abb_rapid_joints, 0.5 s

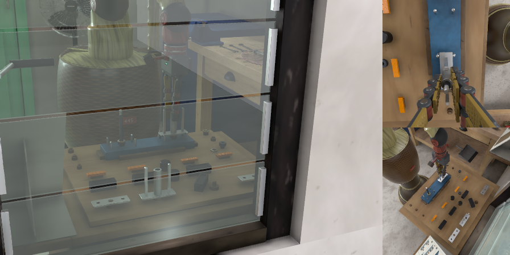R joints -6 8 36 108 -2 28 -80, 482 41 122, 0 -1 -100, -100 6 0, 16. Torso joints 259. Base. Camera 1772 -566 596, -83 43 -34, 45 89 2
MoveAbsJ [-5.5,7.6,36.3,107.6,-1.5,28.2,-79.7], vmax, fine, tool0;
g_MoveTo 16.4;
Set_torso [259.4];
Set_base [0.0,0.0,0.0];

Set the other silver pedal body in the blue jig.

MoveAbsJ [-5.6,7.4,36.1,107.7,-1.6,28.7,-79.7], vmax, fine, tool0;
g_MoveTo 28.8;
Set_base [0.1,0.0,0.0];
